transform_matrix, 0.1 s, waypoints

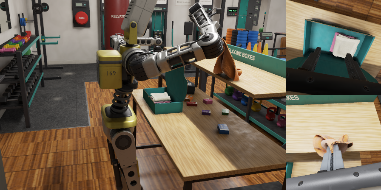R 482 -95 562, 68 0 -73, 14 -98 13, 3. L 331 487 284, -1 0 -100, 0 100 0, 59. Base. Camera -219 -1322 750, 23 92 -33, 97 -24 2
right matrix: 0.720 0.140 0.680 0.482 0.190 -0.982 0.001 -0.095 0.668 0.128 -0.733 0.562; gripper: 0.003
left matrix: -1.000 0.000 -0.005 0.331 0.000 1.000 0.004 0.487 0.005 0.004 -1.000 0.284; gripper: 0.059
base: 0.000 0.000 0.000

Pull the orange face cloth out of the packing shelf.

right matrix: 0.749 0.293 0.594 0.436 0.357 -0.934 0.011 -0.115 0.558 0.204 -0.804 0.582; gripper: 0.000
